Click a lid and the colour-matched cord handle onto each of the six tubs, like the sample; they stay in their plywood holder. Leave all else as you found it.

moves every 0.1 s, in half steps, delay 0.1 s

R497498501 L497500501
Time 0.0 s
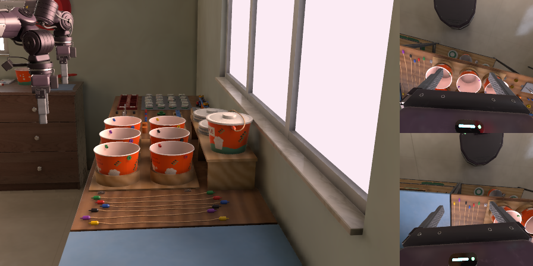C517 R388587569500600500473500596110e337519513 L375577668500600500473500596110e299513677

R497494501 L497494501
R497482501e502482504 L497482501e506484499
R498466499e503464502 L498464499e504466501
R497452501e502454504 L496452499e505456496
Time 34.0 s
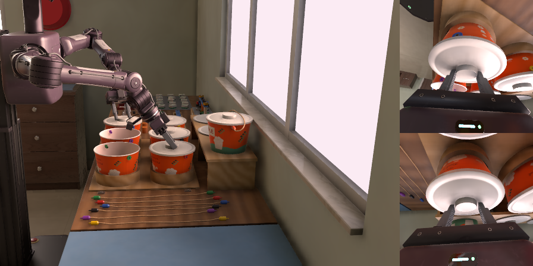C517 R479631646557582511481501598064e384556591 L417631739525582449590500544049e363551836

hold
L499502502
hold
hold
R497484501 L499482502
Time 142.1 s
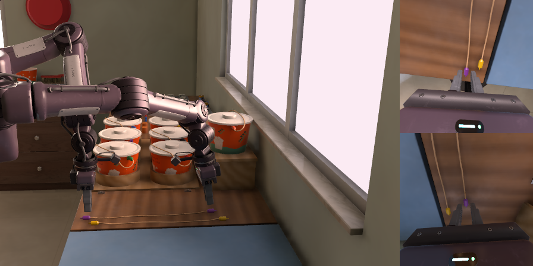C517 R510655577514599503483500599020e456560520 L418656562500600500516500401020e397534611

R495528497 L498528499
R497534498 L498532499e510534507
R497528498 L498528499e508540513
R496518499 L497520501e505528511
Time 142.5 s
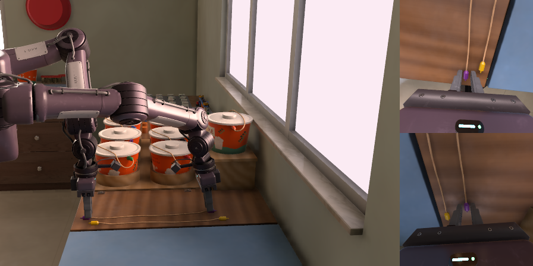C517 R510661576514599503483500599020e455564521 L418661562500600500515500401020e399538611

R496506499500502500500 L497508501
hold
L497500501
R497498498500500500488 L497500501498500499488
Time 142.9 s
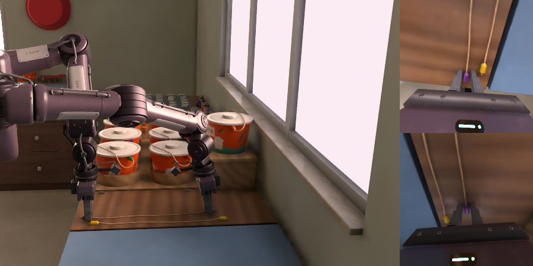C517 R510663577514599502484500599020e455566522 L418663562500600500515500401020e400542612

R497500498
L497500501500500500500
hold
hold
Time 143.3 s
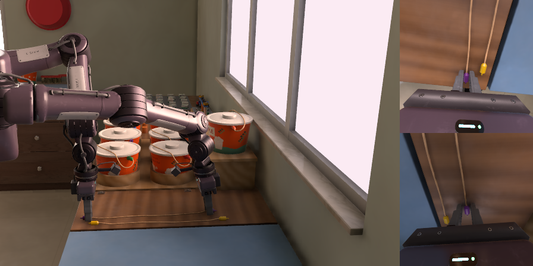C517 R510664576514599502484500599018e455566522 L418664562500600500515500401012e400542612

hold
hold
hold
R493480500 L502480501
R488460497500498500500 L504460505500498500500
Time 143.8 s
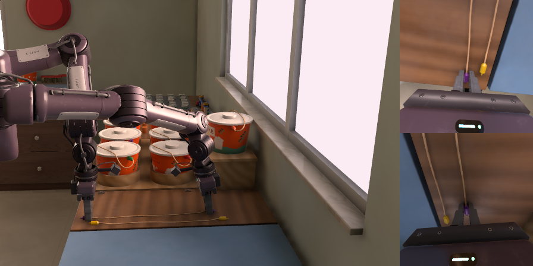C517 R510662577514599502484500599012e455565522 L418662562500600500515500401012e399541613

R478436490500488500500 L506438513500488500500
R466422487500476500500 L506424523500478500500
R456412483500464500500 L506414538500464500500
R447410479499454502500 L506410549500454500500e451450552
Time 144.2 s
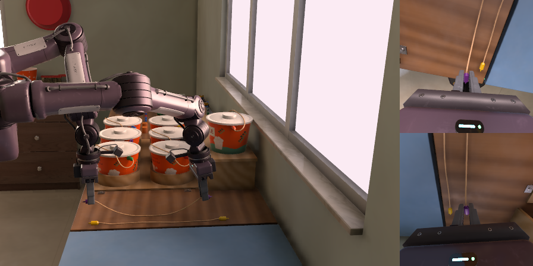C517 R505649575514599505471500596012e459556513 L420649566500600500527500404012e395534617

R441410477497448501500 L506410557500448500500e447452551
R439414476497444501500 L504414558500444500500e445462550
R437422475499442502500 L504424563500440500500e447474547
R434434473499438502500 L504436565502438501500e450482543
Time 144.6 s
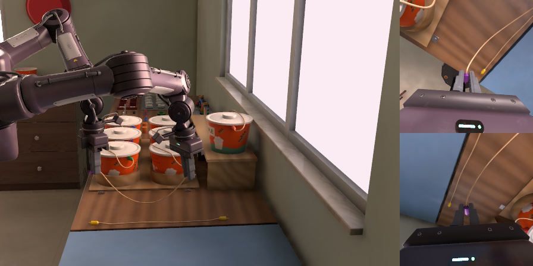C517 R493630570511599509436501577012e460543498 L422630578501600499564499423012e384524629

R432446472500436500500 L504446565502438501500e454488537
R435454471500436500500 L504456565500438500500e458494534
R435462471499436502500 L504464565500436500500e462498532
R434470473499436502500 L502470566500436500500e467502528
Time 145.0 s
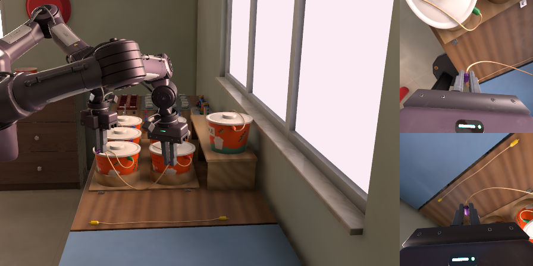C517 R479618563506599513407501538012e458535485 L423618593501600500592499462012e372521639

R434476473499438502500 L502474566500438500500e469504525
R435476471499438502500 L502478566500438500500e472504520
R436478470500438500500 L503480564502438501500
R440478472500440500500e488486475 L502478562502440501500
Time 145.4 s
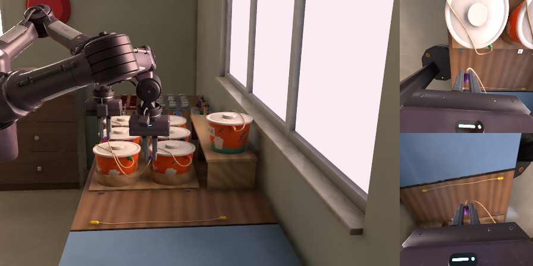C517 R464613557499599514400500490012e455531476 L424613608500600500600500510012e364521645

R451482477499452502500e488486485 L501482549500450500500e481496507
R465488484499466502500 L501488534500466500500e488486497
R479494491500482500500 L499494519500482500500e496488495
R492498497500494500500
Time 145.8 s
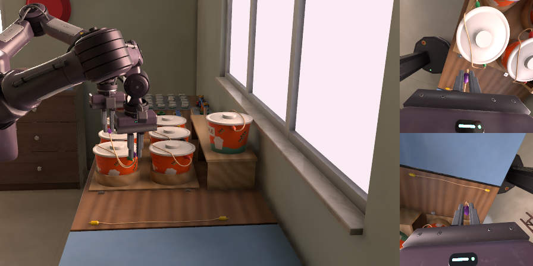C517 R455610553494599513409500459012e452529471 L425610617500600500591500542012e359520647

hold
hold
hold
hold
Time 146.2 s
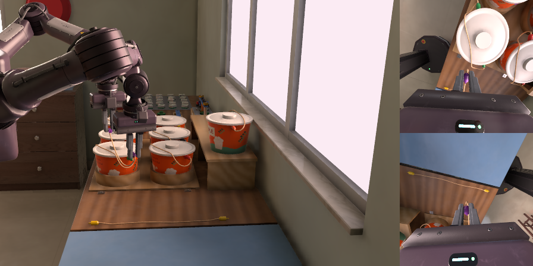C517 R455610553494599513409500458012e452529471 L425610617500600500590500543012e359519647

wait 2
R498498499 B502504502
B507513508
B513523515
B519533521
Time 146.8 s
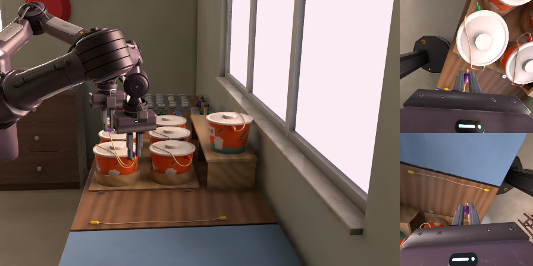C517 R455610555494599513410500457012e453529474 L424609619500600500590500543012e358519649

B523542526
B527549530
B529553533
B530555534
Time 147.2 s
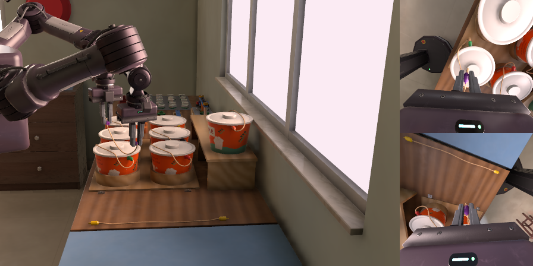C517 R451610590493599512414500449012e457529513 L415610652500600500586500552012e344520677

B530555534
B529554534
B527551532
B524546529
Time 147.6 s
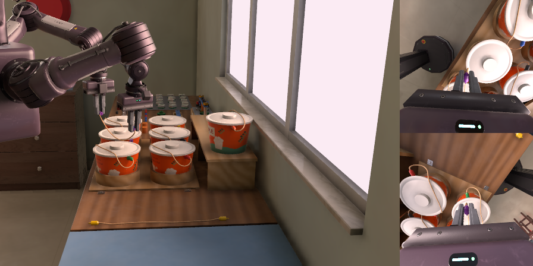C517 R444610624492599511419500441012e457529543 L402610682500600500581500559012e332519698

B521538524
B517529519
B511519512
B505509506
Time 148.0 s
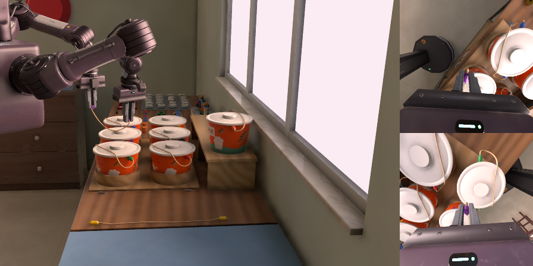C517 R435610652491599510424500435012e455529571 L389610707500600499576500565012e318519716

hold
hold
hold
L498500503
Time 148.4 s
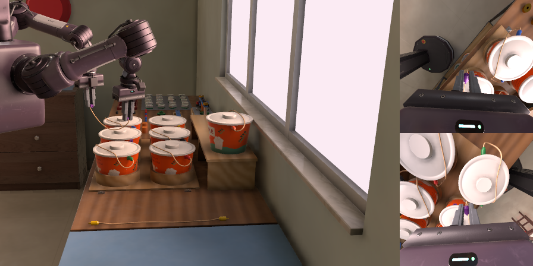C517 R435610654491599511424500434012e455529575 L388610708500600500575500566012e317519718

L497500505500500500500
hold
hold
hold
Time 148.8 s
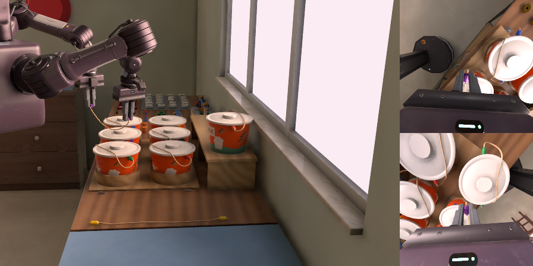C517 R435610655491599510425500434012e455529575 L388610709500600500575500566012e317519718

hold
R498514503 L502514497
R499532509500498500500 L509532494
R502550516 L516550494500498500500
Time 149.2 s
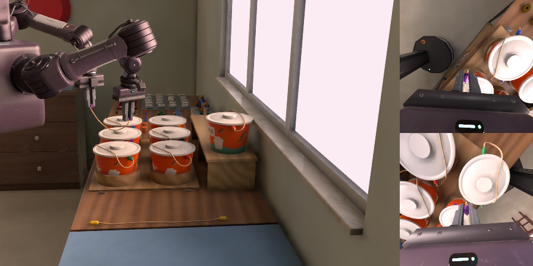C517 R435611655491599511425500434012e455529576 L388611709500600500575500566012e317520719

R506560523498498499500 L523560494
R513556531 L532556502
R521544538501498498500 L540546512
R522536539 L541536518503498499500
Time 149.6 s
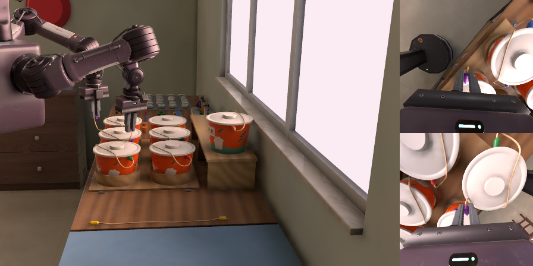C517 R437623660491599509426499433012e457534584 L394623708499600500575500567012e325526720

R518534534e497510541 L535534516e545518489
R510534521 L522536510
R501536510 L509536501
R494532506 L503532495
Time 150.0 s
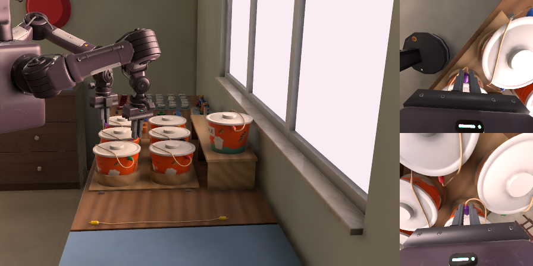C517 R441631668491599510426500433012e456536591 L402632712499600501574500567012e334530718

R493524507 L503524492
R495512504 L502514494
R496504499
hold
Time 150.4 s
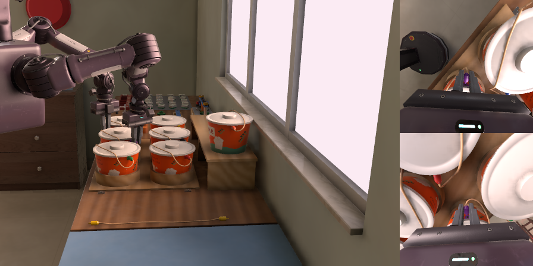C517 R440637669491599510426500433012e457539594 L403637711500600501574499567012e337534719

hold
hold
hold
hold
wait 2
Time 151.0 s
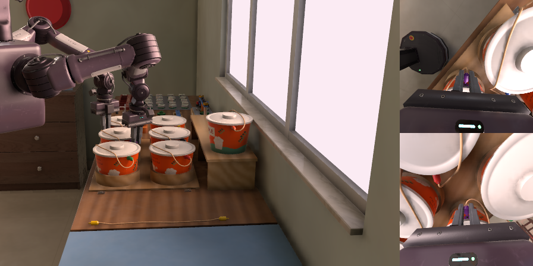C517 R440637669491599510426500433012e457539594 L403637711500600501574499567012e337534719

hold
R496498502 L499498497
R493498503 L501498496
R493498503 L501498496
R493498503
L499498497
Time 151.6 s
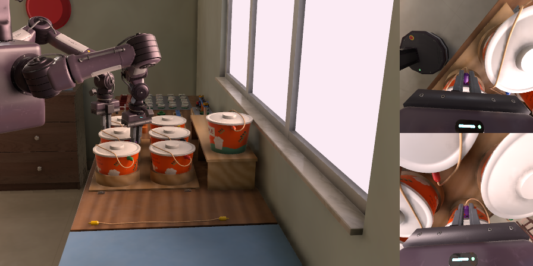C517 R439637670491599510426500433012e456539595 L403637710500600501574499567012e337534718

R497498501 L501500496
R497498501
hold
hold
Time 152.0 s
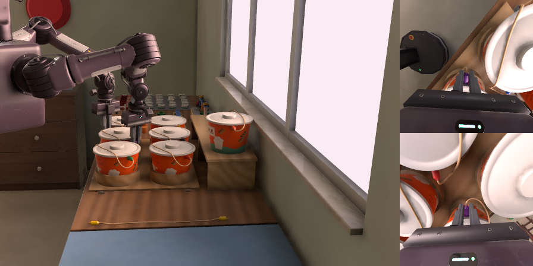C517 R439637670491599510426500433012e456539595 L404637710500600501574499567012e337534718

R493498503 L502498494
R489498509 L508498488498502499500
R484494516503498502500 L515496481497504498500
R480490523507498504500 L519494474494504494500
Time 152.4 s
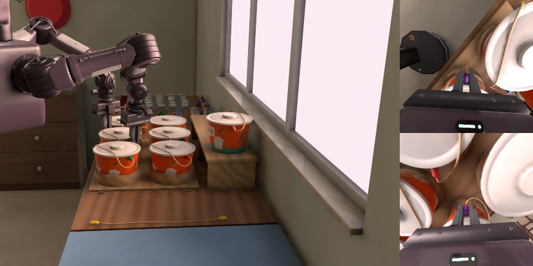C517 R438637671492599509426500433012e456540596 L404637709499600501574500567012e338534718

R482490519507498504500 L518494476
R483492515
R487496508505498503500 L508496488496502495500
R494500501502500501500 L501498496497500498500
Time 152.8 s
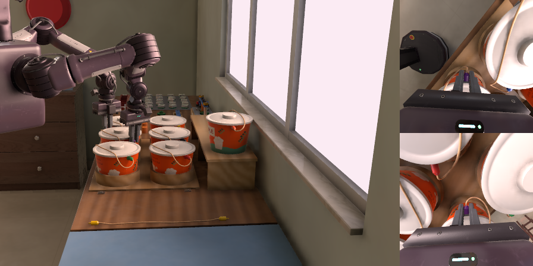C517 R438637672491599510426500433012e456540597 L405637708499600501574500567012e339534718

R496502499 L499500497498500499500
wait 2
R498498499
hold
R497498501500500500510 L499498497498500499510
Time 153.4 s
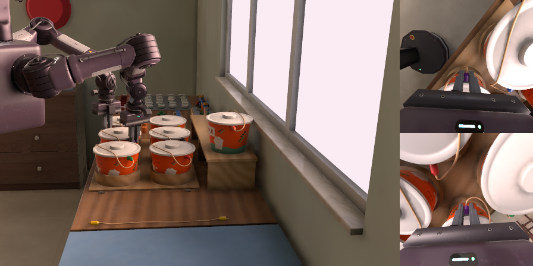C517 R438637672491599510426500433012e456540597 L405637708499600501575500567012e339534718

R497498501500500500508 L499498497498500499508
hold
hold
hold
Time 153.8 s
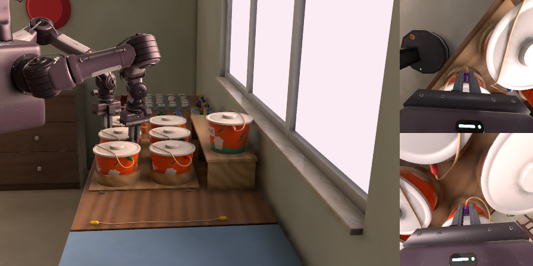C517 R437637672491599510426500433020e456540597 L405637708499600500575500567013e339534718

hold
R499498497
R501498496
R502496494 L497496501
R503480495e498486496 L497480501
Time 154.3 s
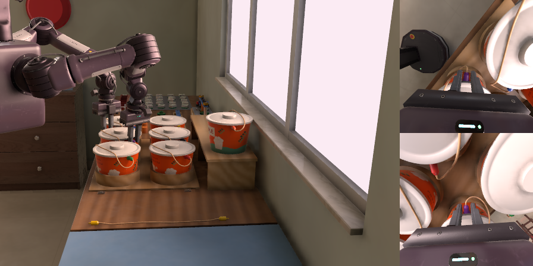C517 R438637672491599510426500433020e456540597 L405637708499600500575500567020e339534718

R503460495e496476492 L497460501
R503440495500504500500 L494438498501502498500e489464491
R508432496500510500500 L491430492500510500500
R526446501500532500500 L496446466500532500500
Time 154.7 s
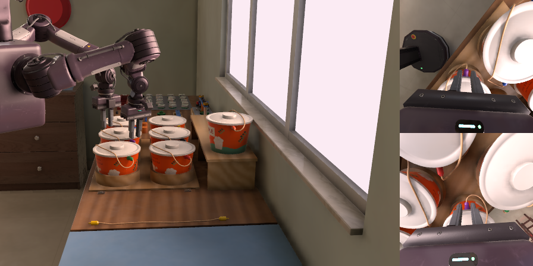C517 R439629671491599510425500434020e456535594 L405629708500600500575500566020e336529717

R544472506500554500500 L502472439500552500500
R554488509500564500500 L506488427500562500500
R557496509500566500500 L505496424500566500500e526480472
R554496509500566500500 L503496423500566500500
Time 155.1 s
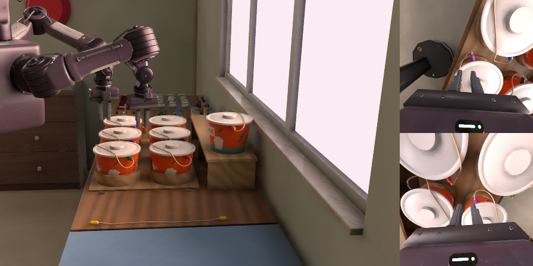C517 R448621672495599513407500464020e456535591 L405622697500600500593500537020e337523714

R552496508500566500500e499504512 L502496422500564500500
R551496510501566498500 L503496423500564500500
R551494510501566498500 L502496425500564500500
R552496508500566500500 L502496425500564500500
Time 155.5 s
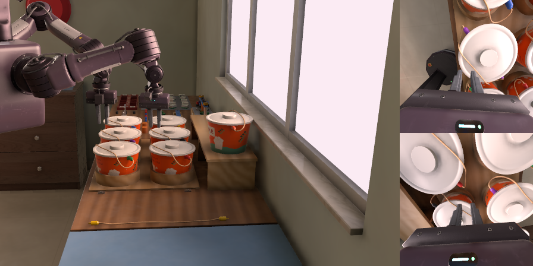C517 R460621674502599514401500514020e456536592 L406621680500600501599500487020e343519707

R552496508500564500500 L504496426498564499500
R550496507500564500500e490496529 L504498426498564499500e528486458
R550496507500566500500e486488536 L501496426500562500500
R550494507499566497500 L501496426500562500500
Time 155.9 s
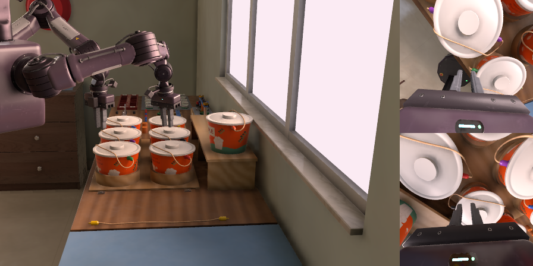C517 R472620676507599511420499560020e455537596 L408621664501600500581500441020e349516698

R548494508499562497500 L503496427500560500500
R539496507501550498500 L503498442500550500500
R527498503500536500500 L501498460498536499500
R512498501500520500500 L497498479498518499500
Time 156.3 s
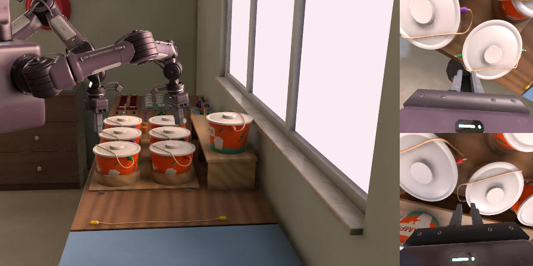C517 R483620678512599506455500589020e453538603 L409620648500600501548501412020e355513688

hold
L496498499500500500500
hold
R498498499
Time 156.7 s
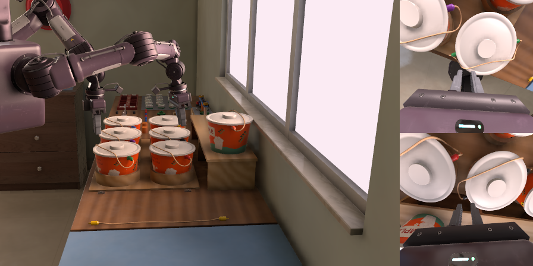C517 R485620678512599505463500593020e453539605 L408620646500600500540500408020e356513687

B497495496
B491485490
B484474484
B479465477
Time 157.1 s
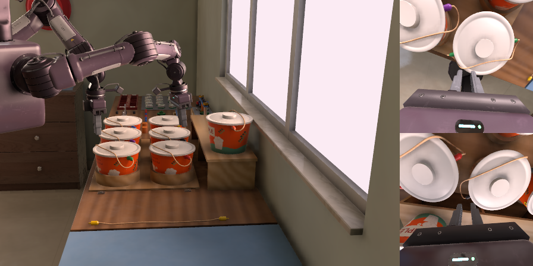C517 R486620674513599504464500593020e454539600 L410620643500600500539499408020e358513683

B474458471
B470452468
B467449466
B466447464
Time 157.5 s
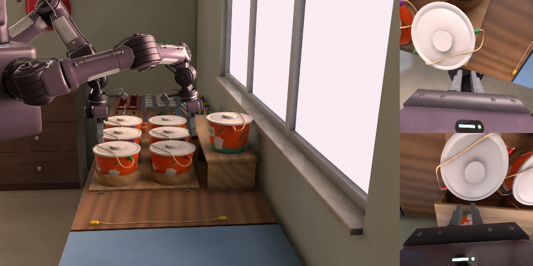C517 R499620634513599504473500596020e459539559 L419620610500600500530500405020e372513653

B466448464
B468450466
B471454469
B475460473
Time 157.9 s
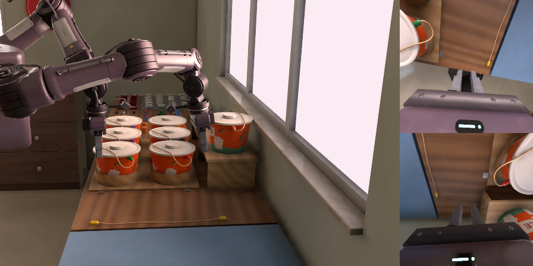C517 R506620589513599503484499599020e459539521 L425620574500600501520500402020e383513623

B479468478
B485477484
B492487491
hold
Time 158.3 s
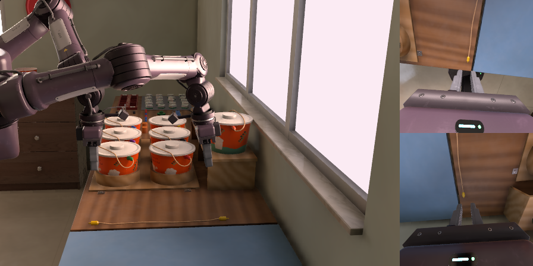C517 R509620564514599502489499599020e458539504 L426620554500600501514500401020e386513609

hold
hold
hold
hold
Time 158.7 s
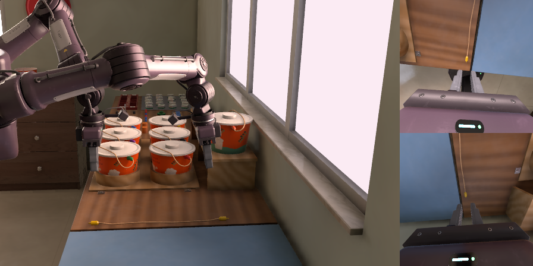C517 R509620564513599501490500599020e458539503 L426620555500600500514500401020e387513608

hold
hold
hold
hold
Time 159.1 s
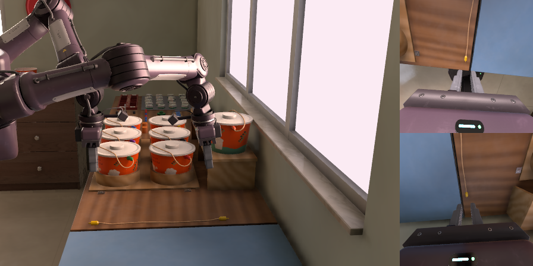C517 R509620563514599502490499599020e458539502 L426620553500600500513500401020e387513607

hold
R503512499 L497514501
R508530498 L497532498
R516554501 L497554501500502500500
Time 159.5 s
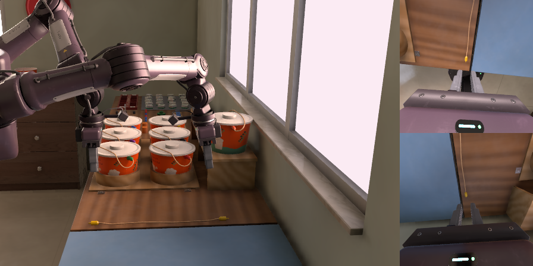C517 R509621563514599502490500599020e458539502 L426621554500600500514500401020e387514607

R524572504500498500500 L499572502
R528584504 L498584503500502500500
R529586503 L498588503498504499500
R522584500 L496584502e534576506
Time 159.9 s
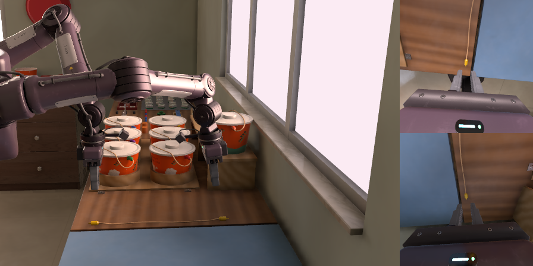C517 R515636564513599502489500599020e459548508 L426636554500600500512500401020e393522605

R512574501 L497574501e532588517
R504556501499498497500 L497556501e522572514
R500536500 L497538501e512552511
R496516499 L497518501e506532509
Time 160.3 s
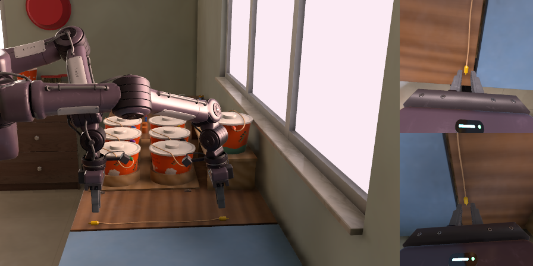C517 R519653564513599501488500599020e458559514 L426653554500600500511500401020e400538607

hold
R496496499
L497498501
R496500499 L497502501
